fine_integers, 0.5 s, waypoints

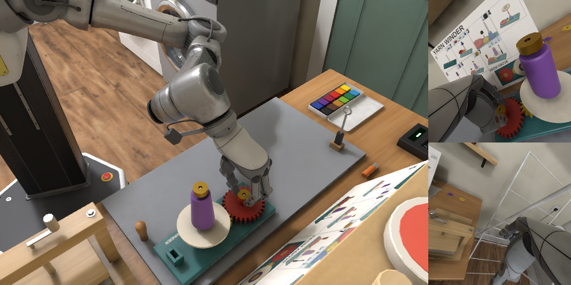R 562 7 291, 0 0 -100, 100 0 0, 104, tips 9 -10 133, 25 112 135, 7 113 135, -11 113 131. L 558 562 70, 0 0 -100, -78 -62 0, 16, tips 16 -34 134, 26 -67 136, 6 -66 135, -11 -43 67. Camera 961 406 651, -68 17 -71, 27 96 -3
56224,672,29056,-22211,-22216,47,10370,876,-996,13308,2490,11223,13492,654,11267,13535,-1139,11307,13135,55791,56151,7007,-28276,13640,19,1604,1593,-3439,13372,2624,-6683,13552,599,-6643,13467,-1058,-4335,6658

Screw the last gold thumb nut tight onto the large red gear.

56194,699,29067,-22207,-22240,54,10370,877,-993,13308,2491,11221,13493,654,11266,13535,-1140,11305,13136,55807,56034,6996,-25243,18693,72,0,1873,-6477,12141,2307,-4869,12928,567,-5143,12753,-1059,-4449,6171
